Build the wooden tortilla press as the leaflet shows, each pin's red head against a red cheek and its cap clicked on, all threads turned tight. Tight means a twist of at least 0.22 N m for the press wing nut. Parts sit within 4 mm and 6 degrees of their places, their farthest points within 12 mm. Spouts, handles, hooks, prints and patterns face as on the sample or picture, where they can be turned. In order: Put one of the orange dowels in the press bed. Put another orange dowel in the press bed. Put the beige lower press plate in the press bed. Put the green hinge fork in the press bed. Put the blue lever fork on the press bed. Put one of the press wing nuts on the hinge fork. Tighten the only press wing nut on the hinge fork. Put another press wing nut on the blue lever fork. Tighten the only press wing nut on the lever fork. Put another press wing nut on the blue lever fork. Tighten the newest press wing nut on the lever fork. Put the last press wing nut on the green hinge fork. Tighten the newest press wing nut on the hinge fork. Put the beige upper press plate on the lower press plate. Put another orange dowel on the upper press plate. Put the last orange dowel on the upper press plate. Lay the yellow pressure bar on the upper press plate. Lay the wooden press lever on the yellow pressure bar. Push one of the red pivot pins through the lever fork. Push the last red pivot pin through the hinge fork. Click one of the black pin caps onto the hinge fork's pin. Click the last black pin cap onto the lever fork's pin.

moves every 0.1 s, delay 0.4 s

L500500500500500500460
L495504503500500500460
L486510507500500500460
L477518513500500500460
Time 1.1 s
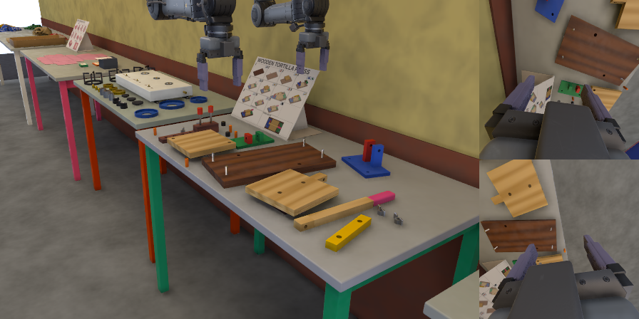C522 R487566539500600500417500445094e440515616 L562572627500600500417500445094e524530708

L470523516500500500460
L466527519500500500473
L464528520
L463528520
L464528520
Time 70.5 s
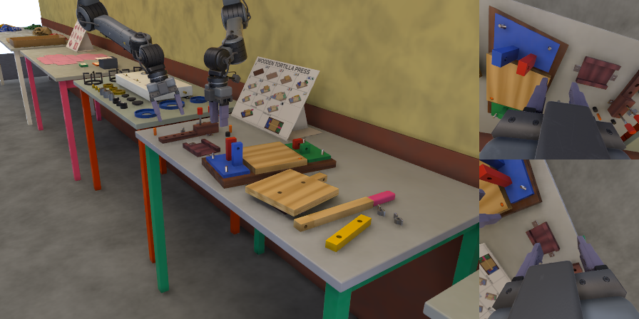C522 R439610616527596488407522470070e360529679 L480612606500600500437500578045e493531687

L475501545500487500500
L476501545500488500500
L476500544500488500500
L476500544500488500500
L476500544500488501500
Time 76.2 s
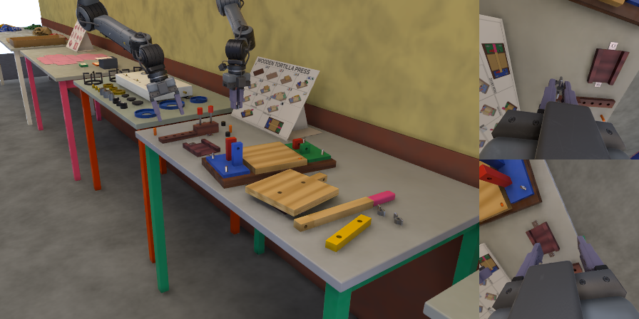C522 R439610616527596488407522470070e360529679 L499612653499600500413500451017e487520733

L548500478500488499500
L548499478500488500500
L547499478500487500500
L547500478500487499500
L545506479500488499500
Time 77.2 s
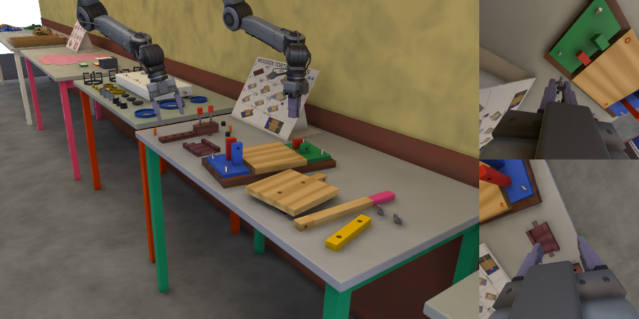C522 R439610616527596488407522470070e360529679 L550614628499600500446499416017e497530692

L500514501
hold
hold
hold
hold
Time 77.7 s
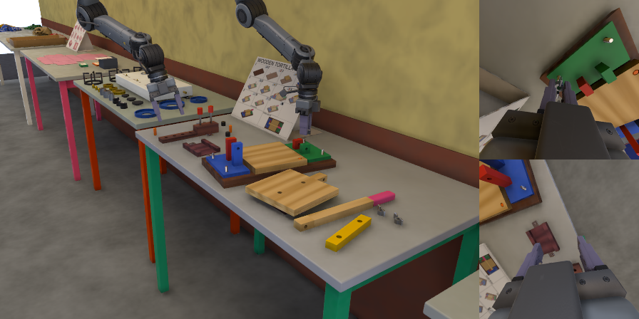C522 R439610616527596488407522470070e360529679 L558628624500600500452500412017e510526681

hold
L499503500
L499505500
L500505500
L500505500
L500504500
L500503500
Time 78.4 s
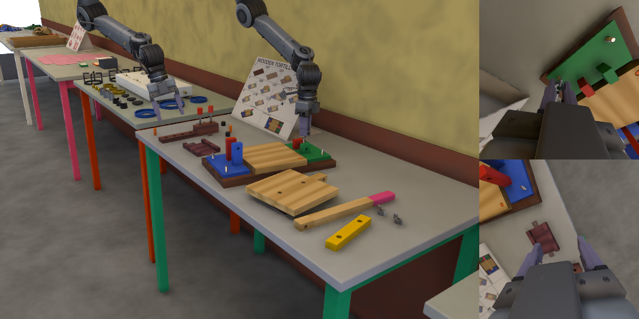C522 R439610616527596488407522470070e360529679 L558629625500600500452500412017e510526681

L500504500
L500506500
L500508500
L500508500
hold
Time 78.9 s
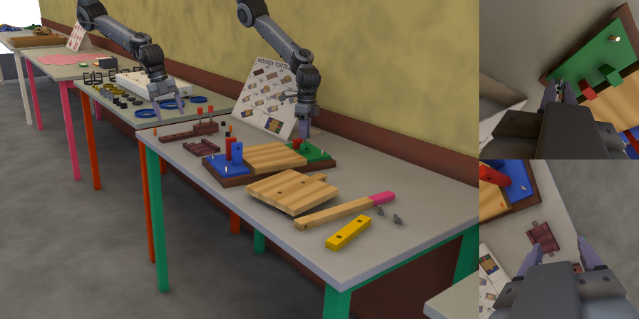C522 R439610616527596488407522470070e360529679 L558632625500600500452500412017e511525680

L500501500
hold
hold
L500501500500499500529
hold
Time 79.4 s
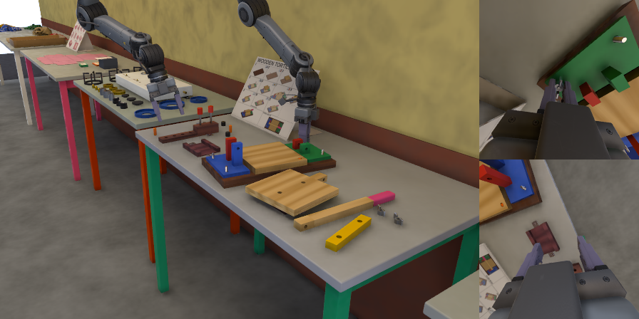C522 R439610616527596488407522470070e360529679 L558635625500600500452500412017e512525677

hold
hold
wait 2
L501501501
L503502504
L499502508
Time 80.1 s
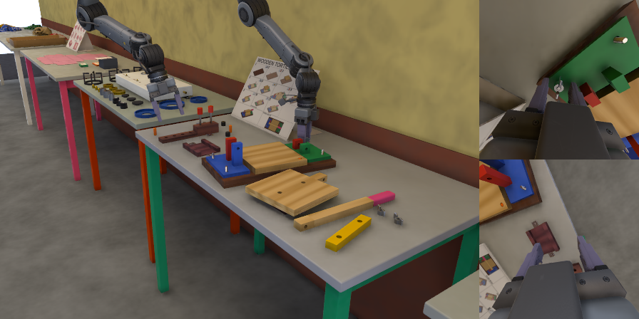C522 R439610616527596488407522470070e360529679 L558635625500600500452500412046e512525677

L489501511
L485501516
L493501520
L505500521
L513500517
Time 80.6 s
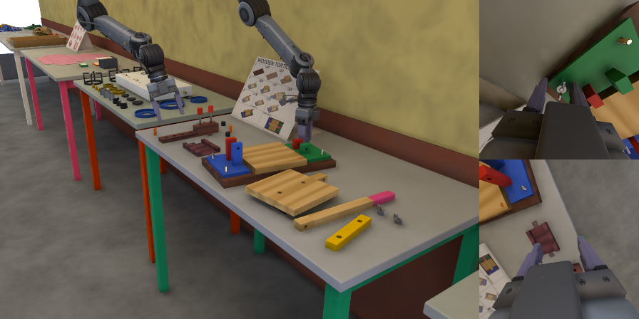C522 R439610616527596488407522470070e360529679 L559636626500600500452500412046e512525678

L519500511
L523499500
L524499491
L523499486
L518499483
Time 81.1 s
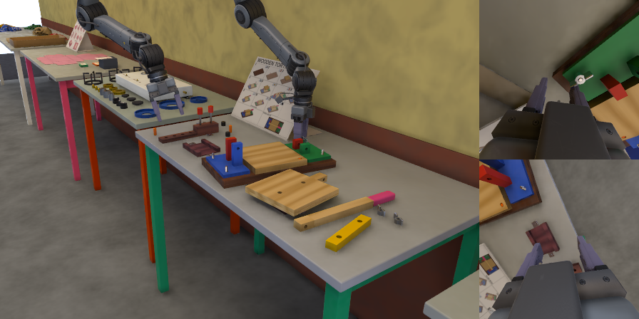C522 R439610616527596488407522470070e360529679 L557636636500600500452500412046e509527687

L506499480
L495500479
L487500480
L481500487
L477500499
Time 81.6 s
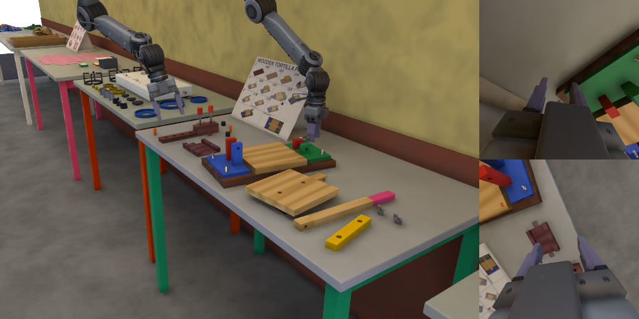C522 R439610616527596488407522470070e360529679 L569636632500600500452500412046e519521674

L476501510
L477501514
L482501517
L494500520e495504523
L505500522
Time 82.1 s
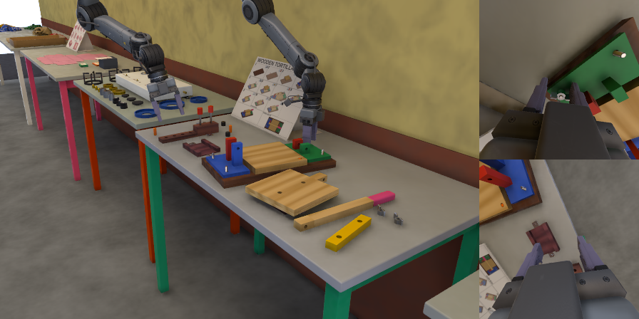C522 R439610616527596488407522470070e360529679 L562636625500600500452500412046e514523674

L514500520
L519500511
L524500500
L524499491
L523499487
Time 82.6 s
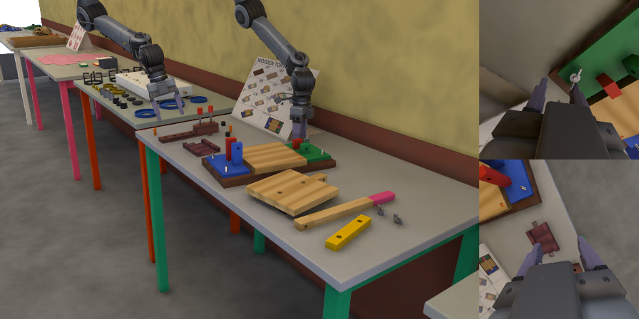C522 R439610616527596488407522470070e360529679 L555636634500600500452500412046e509527687

L517499484
L507499479
L495500478
L487500480
L481500488
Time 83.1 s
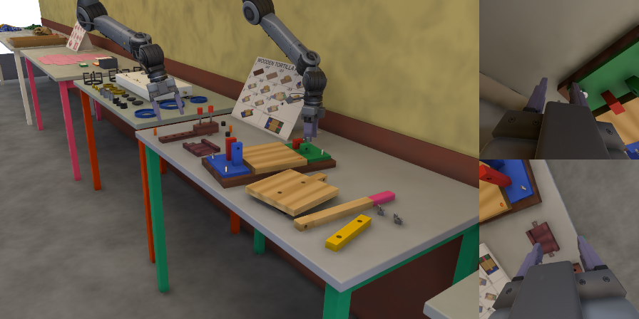C522 R439610616527596488407522470070e360529679 L567636634500600500452500412046e518522678

L477501500
L476501510
L476501514
L482501517
L495500520
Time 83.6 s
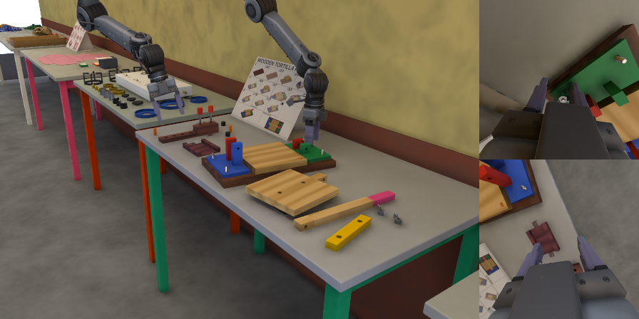C522 R439610616527596488407522470070e360529679 L564636624500600500452500412046e517521671

L506500521
L513500519
L519500512
L523500501
L524499491
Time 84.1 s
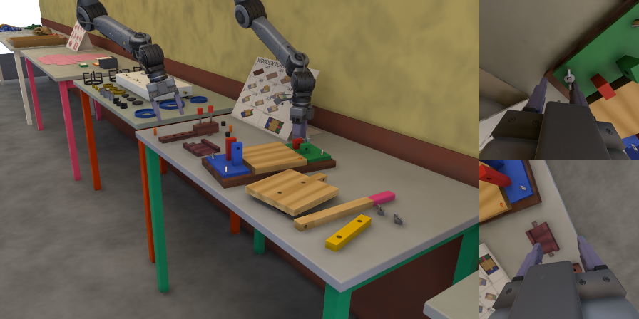C522 R439610616527596488407522470070e360529679 L555636632500600500452500412046e508527685

L523499486
L517499483
L506499480
L495500479
L487500480
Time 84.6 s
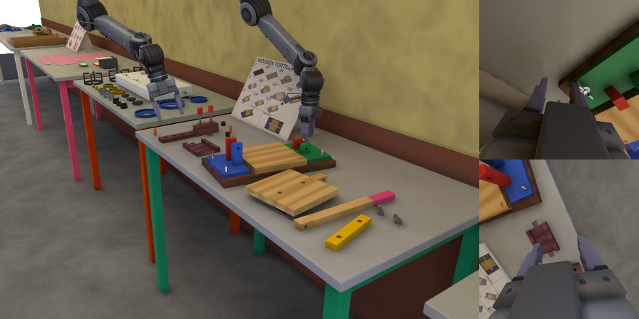C522 R439610616527596488407522470070e360529679 L564636635500600500452500412046e515524681

L481500487
L477501499
L476501510
L476501514
L482501517
